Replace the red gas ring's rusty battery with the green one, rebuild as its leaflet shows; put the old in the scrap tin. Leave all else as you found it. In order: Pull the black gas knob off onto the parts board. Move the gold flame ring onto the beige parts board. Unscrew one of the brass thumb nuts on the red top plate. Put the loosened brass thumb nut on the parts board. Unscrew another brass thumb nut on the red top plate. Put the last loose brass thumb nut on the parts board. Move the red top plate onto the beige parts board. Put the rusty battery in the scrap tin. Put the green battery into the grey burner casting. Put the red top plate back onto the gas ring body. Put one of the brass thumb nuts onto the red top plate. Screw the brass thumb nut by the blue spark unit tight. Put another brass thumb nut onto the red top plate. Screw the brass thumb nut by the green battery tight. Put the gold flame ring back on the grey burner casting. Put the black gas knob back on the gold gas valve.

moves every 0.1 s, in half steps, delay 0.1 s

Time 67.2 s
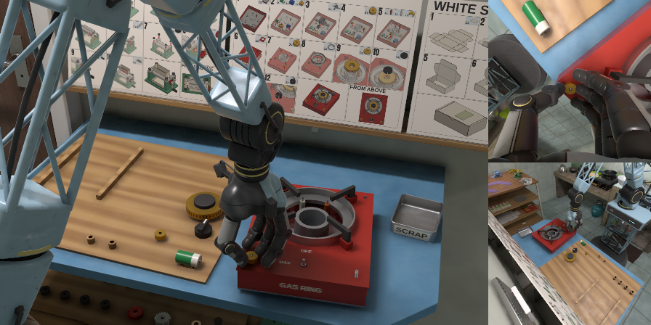C533 R504689469500600500576500565018t500480675i530513676m500521679r470514676e467528409

R500500502500396502500m500490497r500501501
R500500500500394500500t500503499m500492497r500501500
R500500500502394500500t500503499i500502500m500494498r500502500
R500500500502392502500t500502499
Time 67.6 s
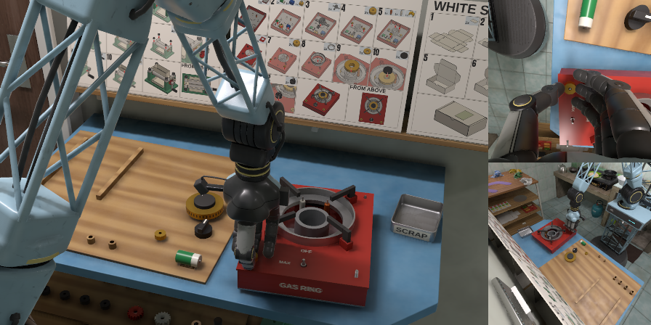C533 R504689469500600500513500599018t500479676i530515677m500521679r470515677e474529404

R500500500500392502500t500501500i500502501r500502501
R502500502500394500500t500503499
R500500502500394500500t500506498i500499500m500492498r500499500e542512472
R500500500502392500500
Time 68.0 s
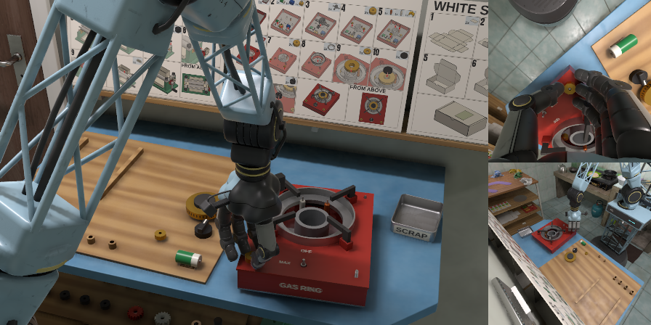C533 R504689469500600500441500581019t500478676i530517678m500521679r470517678e481531399

R502500502502392502500t500506498m500494498
R500500502500394502500t500504499i500501500r500500499
R500500502500394500500t500503499m500495498r500501500
R500500502502392500500t500502499
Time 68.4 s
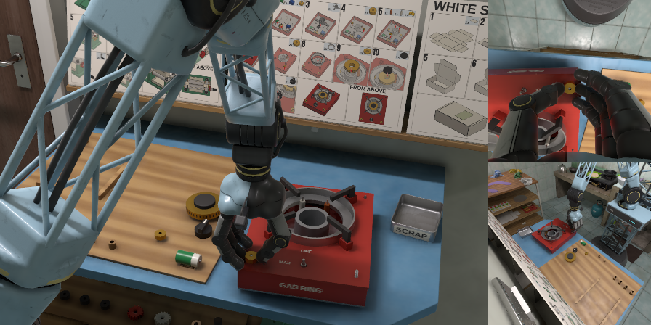C533 R504689469499600500402499518019t500478676i530516677m500521679r470516677e490534393

R498500502502394500500
R500500502502424500500t500501500m500497499
R500500500500464500500t500501500m500500501r500499500
Rt500499500m500501500r500500499
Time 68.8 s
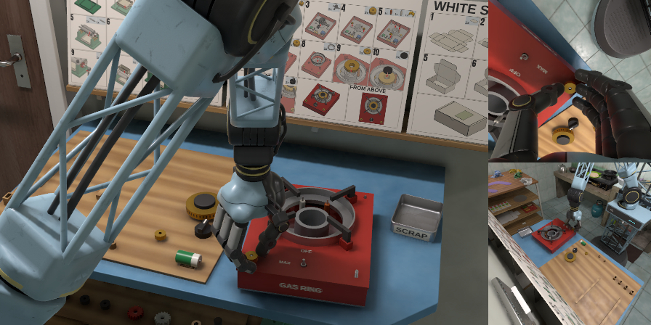C533 R504689469500600500413500451020t500478675i530517677m500521679r470517677e497538388

Ri500501500r500501500
Rt500499500i500502500m500501499r500502500
Rt500498500i500503500m500502500r500503500
Rt500493500i500507500m500506499r500507500
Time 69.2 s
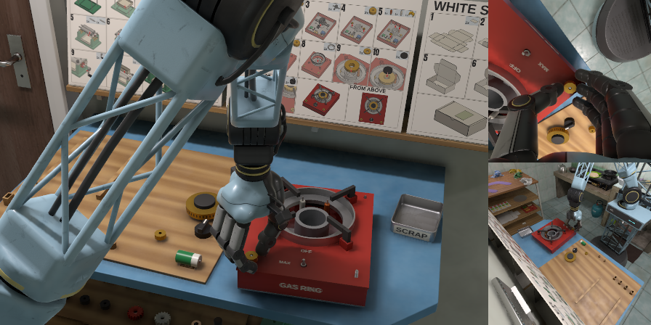C533 R504689469500600500415500448023t500477676i530519677m500523679r470518677e498538388

Rt500492500i500507501r500508501
Rt500495500i500506501m500503499r500507501
R500500500500504500500
R500500500500538500500i500502500
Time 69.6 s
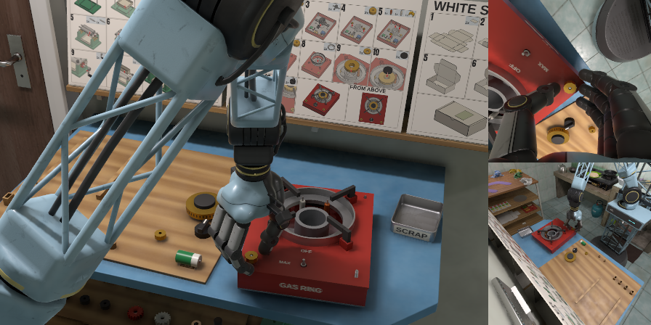C533 R504689469500600500414500448034t500470676i530525678m500528678r470525678e498538388

R500500500500578500500
R498498500500602500500i500501500
R500498498498608500500e459480526
R500498498498608500500
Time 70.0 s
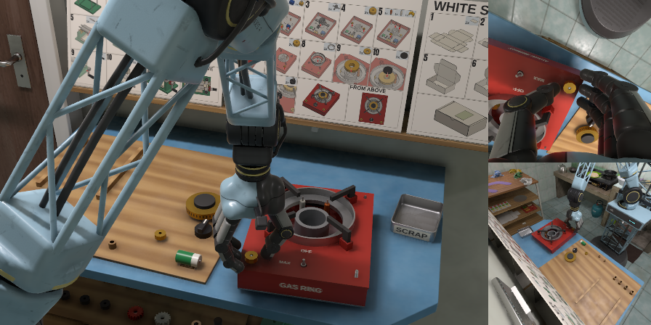C533 R504689469500600500400500500034t500470676i530526678m500528678r470526678e492535391

R500500498498606500500
R500498500500606500500
R500498500500608500500
R500498498498608500500
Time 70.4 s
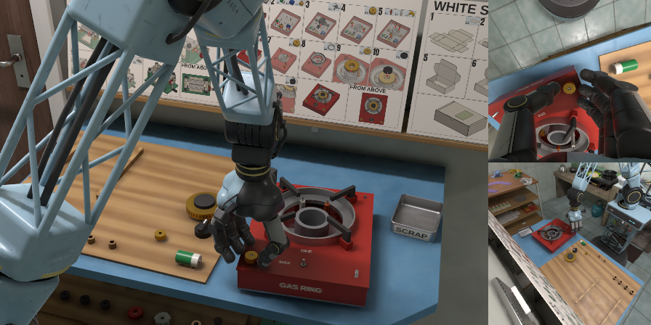C533 R504689469499600501427499569034t500470676i530527678m500528678r470526678e484532397

R498500500498606500500
R498500500498606498500
R500500498498604498500
R500500500500604500500
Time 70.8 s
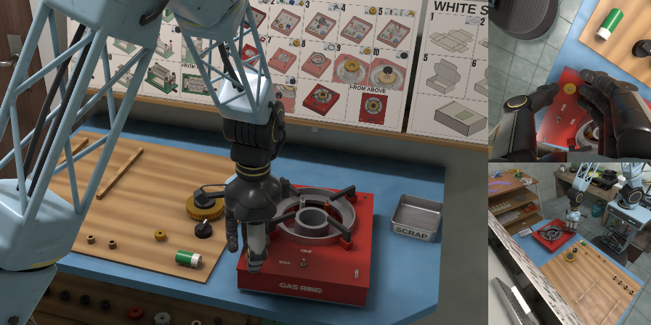C533 R504689469500600500504500600034t500470676i530527678m500528678r470526678e474529404

R500500500500602500500e474496518
R500502500498602500500
R498500500498602500500
R498500500500602498500
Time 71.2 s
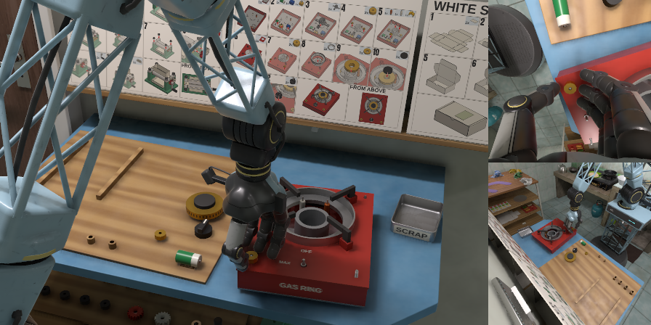C533 R504689469499600500562501578034t500470676i530527678m500528678r470526678e470529407

R498500500500602498500
R500500500498602498500
R500500502498602500500
R500500500500602500500
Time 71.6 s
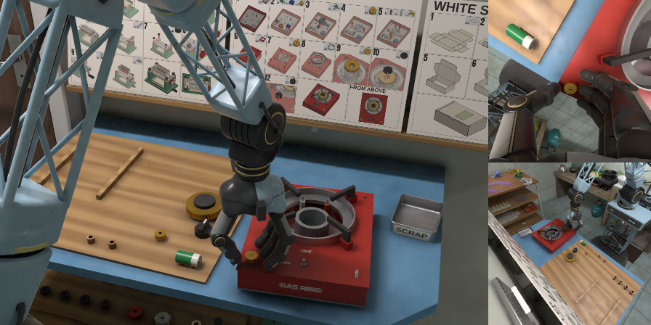C533 R504689469500600500599500517034t500470676i530527678m500528678r470526678e464528412

R500502500500602498500e476500519
R500502500498602498500
R500500500498602500500
R500500500500604500500
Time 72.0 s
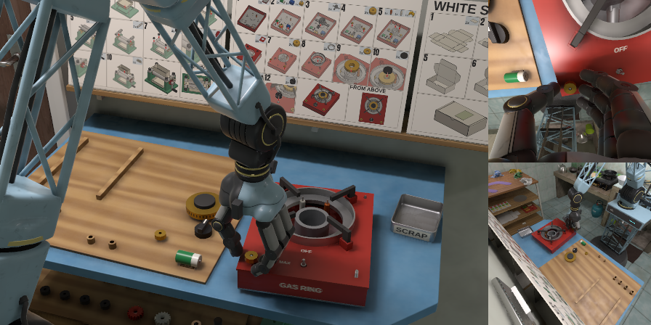C533 R504689469499600500585501447034t500470676i530527678m500528678r470526678e458528416

R500500500500604498500
R500502500498606498500
R500502500498606498500
R502500500498606498500t500501500i500499500m500499500
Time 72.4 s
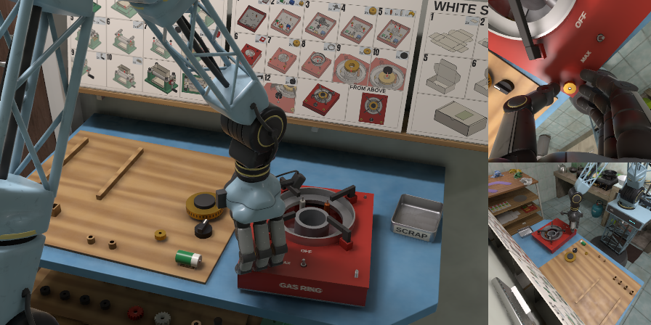C533 R504689469499600500526500404034t500470676i530527678m500528678r470526678e452529421

R502500500500606500500t500504500i500496500m500496500r500497500
R500500500500608500500t500505500i500495500m500495500r500496500e471508522
R500500500498584498500t500505500i500495500m500495500
R500500500498544498500t500505500i500495500m500495500r500496500
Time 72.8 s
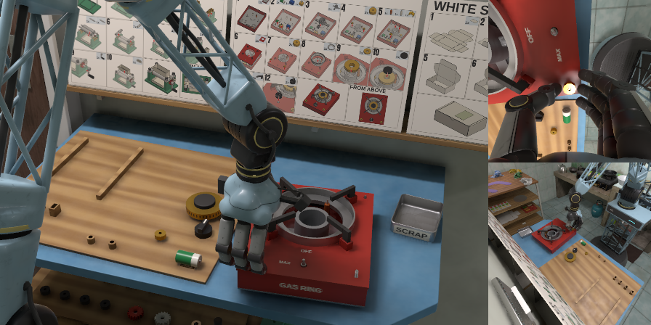C533 R504689469499600501454500411027t500474676i530523678m500524678r470524678e446531426

Rt500505500m500496500r500496500
Rt500502499i500499499m500499499r500500501
R500500500500476500500t500505498i500498499m500497499r500499500
R500500500500436500500t500509496i500497498m500495498r500497498
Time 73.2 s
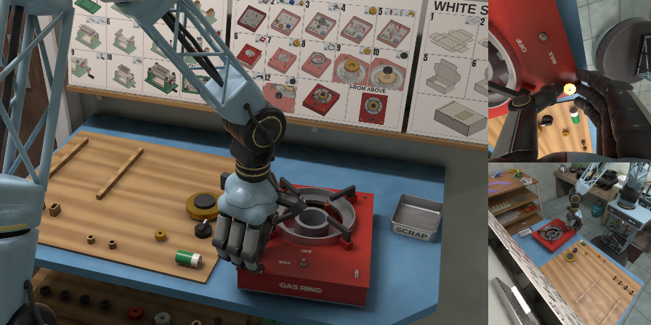C533 R504689469500600500445500416022t500477676i530519678m500522678r470521678e443531428

R500500500502404502500t500510496i500496499m500494498r500496498
R498498500502392502500t500510497i500496499m500493498r500496499
R498498498500392502500
R498498498500392500500
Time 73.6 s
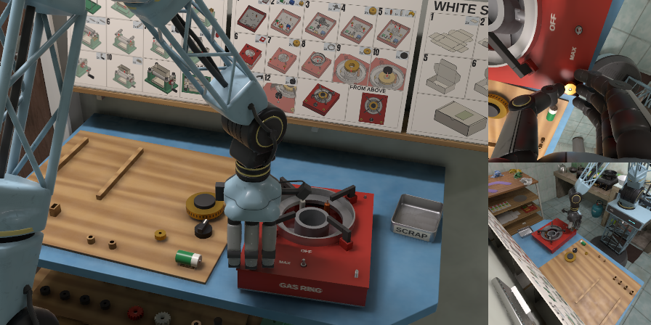C533 R504689469500600500507500400018t500479675i530515676m500521678r470517676e449530424

R500498498502392500500i500498500m500492498r500499500
R500498498502394502500r500499500
R500500498500396502500t500509497m500491498
R500500498500398502500r500499500e535496473
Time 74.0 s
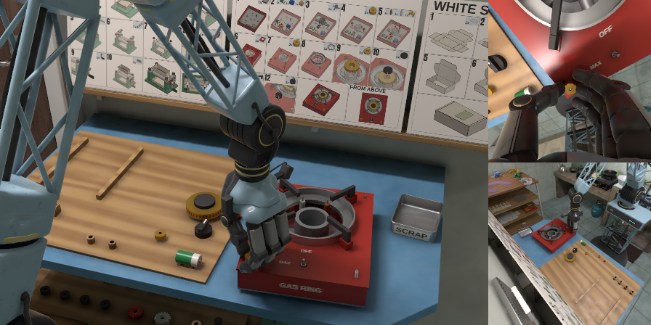C533 R504689469500600500580500439018t500480675i530513676m500521678r470516676e456529418

R500500498502398502500i500499500r500499500
R500500498502398502500m500490497
R500500498502398500500t500507498i500500501m500491497
R500500498500398500500t500506498i500501500m500493498r500501500
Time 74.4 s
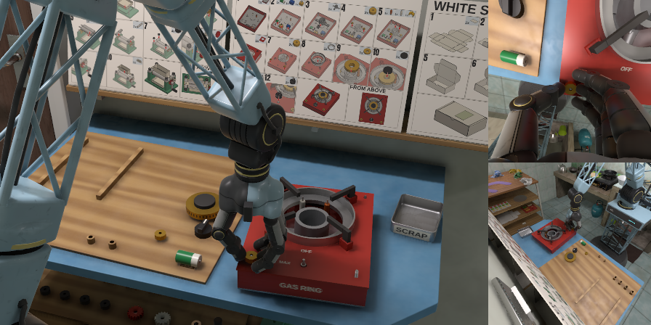C533 R504689469500600500600500498018t500480675i530513676m500522678r470515676e461528414

R502498498500398502500t500505498i500502500
R502500500500398502500t500503500i500502501m500494499r500503501
R502500500502396502500t500502499i500502501m500493498
R500500500502396502500t500504499r500501501
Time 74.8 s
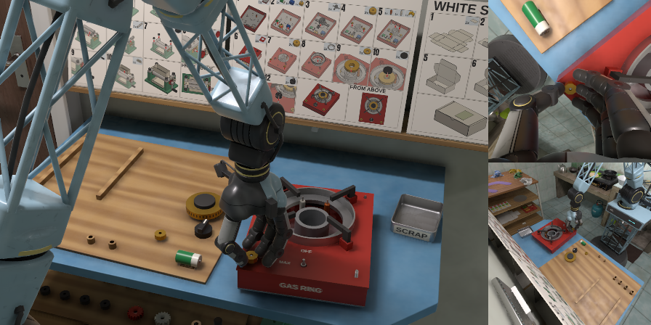C533 R504689469500600500570500572019t500479676i530515677m500521679r470517677e468528408

R500500500500396502500t500504499m500495498r500501500e537504473
R500500500500396500500t500503499i500501500
R500500500500394500500t500502499r500501500
R500500500502394500500i500501500
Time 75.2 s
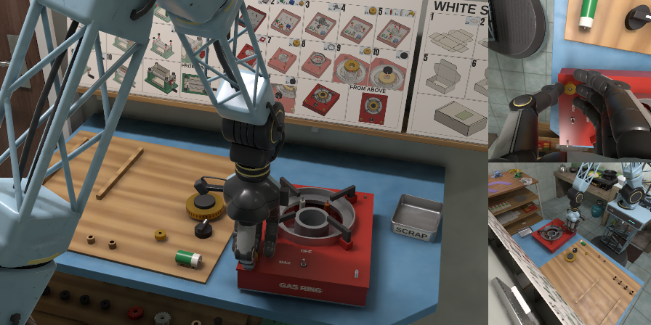C533 R504689468500600500512500599019t500479676i530515677m500521678r470518677e473529405

R500500502502392502500t500504499m500494498
R500500500500392502500t500506498i500499500m500493498r500499500
R500500502500392500500t500510497i500497499m500492498r500497499
R500500502502394500500t500509497e542512470
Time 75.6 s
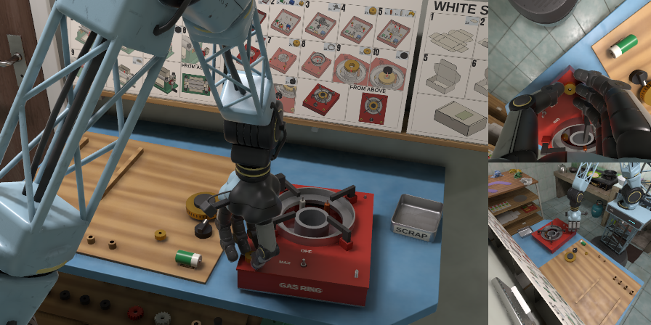C533 R504689469500600500433500574019t500479676i530515677m500521678r470517677e482531399

R500498502502394500500t500508497m500493498
R500500502500394500500t500507497i500501500m500494498r500500501
R498500502500392500500t500505498m500494498r500501500
R500498502502392502500t500504499i500502501m500495499r500502501
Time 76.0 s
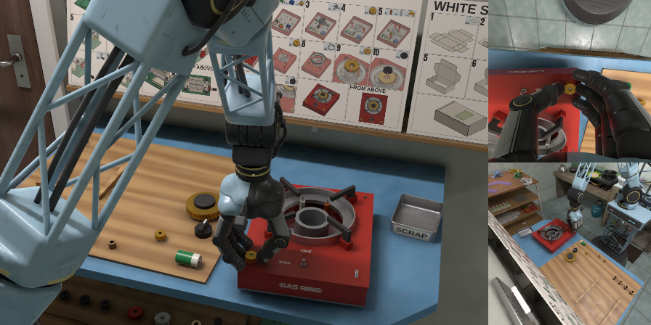C533 R504689469500600500400500508019t500479676i530514677m500521678r470516677e490534393

R500498502502392502500t500504499
R498500502502406500500t500503499m500497499r500501500
R498500502500444500500t500501500i500499500m500498500r500499500
R498500500500480500500t500499500m500500499r500499500
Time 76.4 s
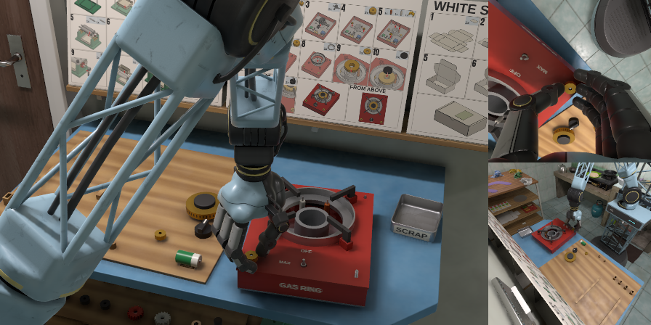C533 R504689469500600500414500449020t500478676i530515677m500522679r470517677e498538387

Rt500499500i500500499r500500499
Rt500499500i500502500m500500499r500501500
Rt500498500m500501500r500502500
Rt500496499i500505500m500504500r500505500
R500500500t500492500i500509501m500506500r500508501
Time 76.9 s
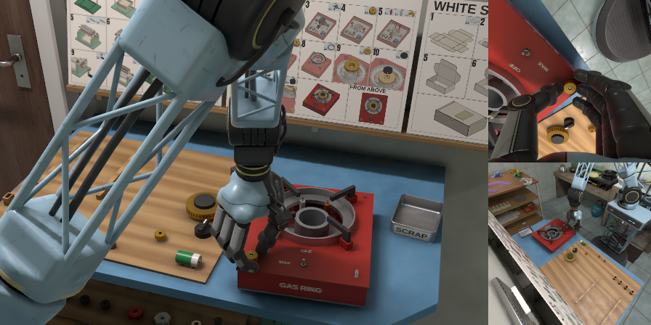C533 R504689469500600500415500448022t500477676i530516677m500522678r470517677e498538387

R500500500500512500500t500494500i500509501m500504500r500508501
R500500500500550500500t500497500i500507501e484490512
R500500500498588500500
R500498498498606500500i500502500r500502500
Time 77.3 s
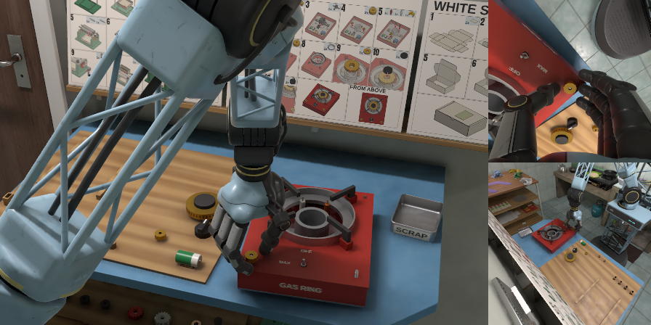C533 R504689469500600500408500460033t500471676i530525678m500527678r470525678e497537388

R500498500498608500500
R500498498500606500500i500501500
R500498498500606500500
R500498498498608500500
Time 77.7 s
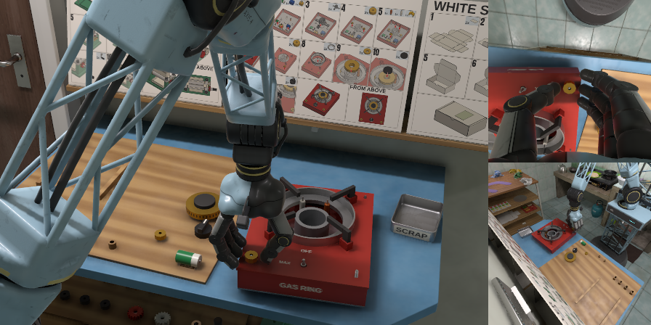C533 R504689469499600500406499533033t500471676i530527678m500527678r470527678e488533394

R498498500498608500500
R500500500498606498500
R500500500498606498500
R498500498498606500500e469494521
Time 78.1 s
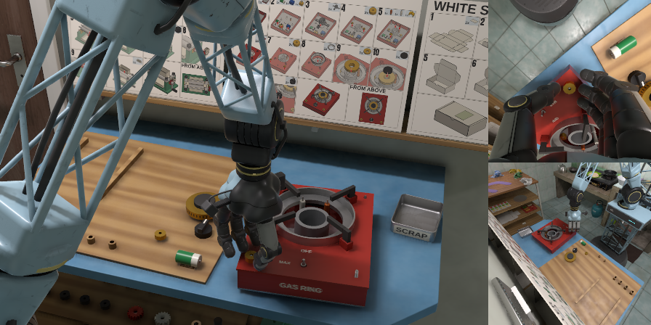C533 R504689469499600500455500589033t500471676i530527678m500527678r470527678e479530400

R500500500500606500500
R500500498500604500500
R498500500498602498500
R498502500498602500500
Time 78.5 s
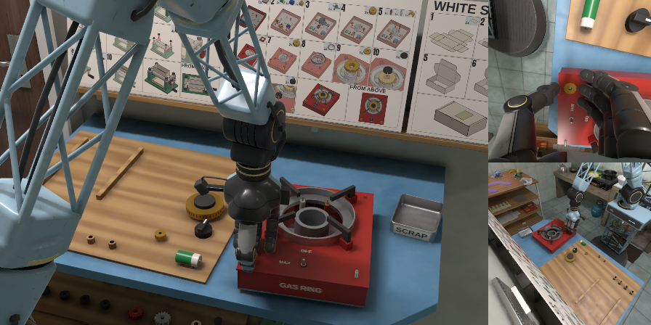C533 R504689468499600501527500596033t500471676i530527678m500527678r470527678e473529404

R500500502500602500500
R500500500500602498500
R500500500498602498500
R498502500498602500500e476500519
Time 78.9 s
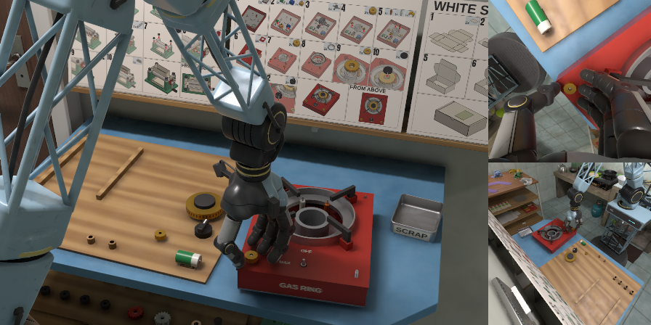C533 R504689469499600501584500554033t500471676i530527678m500527678r470527678e466528409

R500500500500602500500
R500500500500602498500
R498500502498602498500
R500500500498602500500
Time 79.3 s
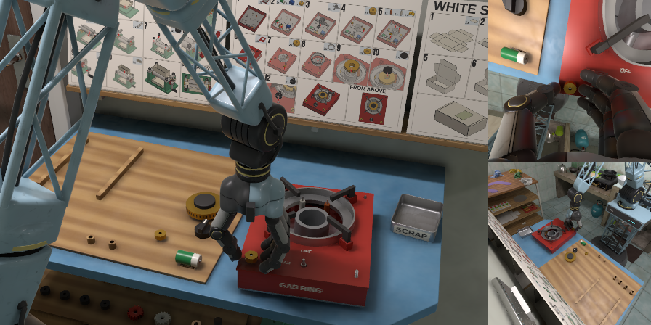C533 R504689469499600501599501484033t500471676i530527678m500527678r470527678e461528413

R502500500500602500500
R502500500500602498500
R500502500498604498500
R500502500498606498500e473506526
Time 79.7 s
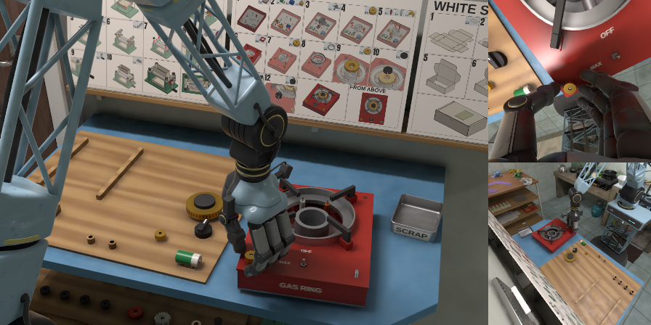C533 R504689469499600501556501417033t500471676i530527678m500527678r470527678e453529420

R500502500498608500500
R500500500500608500500t500501500i500498500m500497500r500499500
R500500500500606498500t500505500i500495500m500494500r500496500
R500500500498604498500
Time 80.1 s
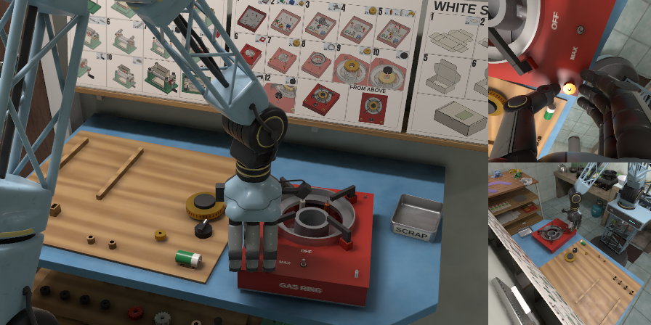C533 R504689469499600500493500400032t500471676i530527678m500527678r470527678e449530423

R500500500498572500500t500505500i500495500m500494500r500496500
R502500500500532500500t500505500i500495500r500496500
Rm500499499r500496500
R502500500500496500500i500499500m500497499r500499500
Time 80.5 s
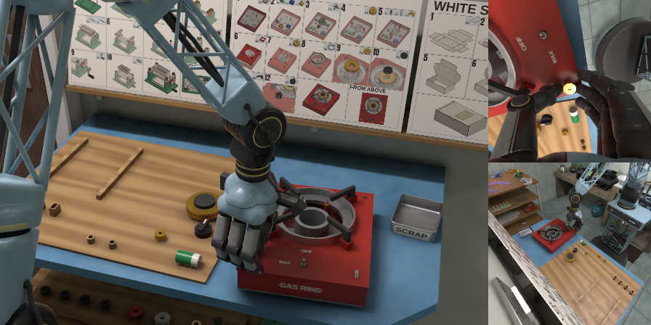C533 R504689469499600500445500417022t500476676i530521678m500521679r470522678e444531427

R500500502500464500500t500506497i500499499m500495498r500499499
R500500500500424500500t500510496i500497499m500492498r500497499
R498500498500400500500i500497498
R498500498500392500500t500509497i500496499m500491498r500496499
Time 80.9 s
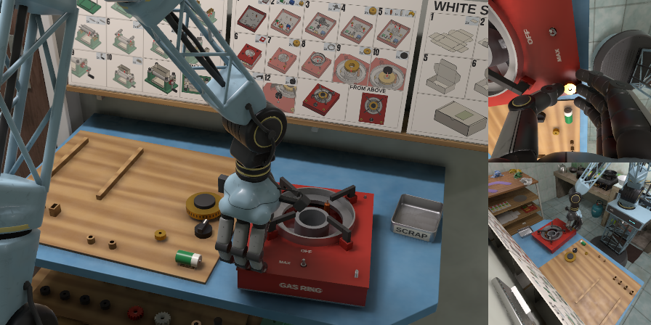C533 R504689469499600500467500406019t500479675i530518677m500521678r470520677e446531426

R498500498500392500500t500509497
R498500498502392502500m500491497
R498500498502394502500t500510497m500491497
R500500498502394502500i500499500m500490497r500499500e538496468
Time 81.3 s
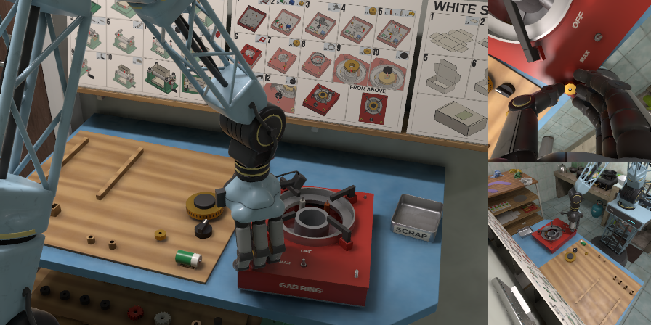C533 R504689469500600500540500409018t500479675i530515676m500521679r470517676e452529421

R500500498500396500500
R500500498500398502500i500499500r500499500
R500500498500398502500
R500500498502398502500
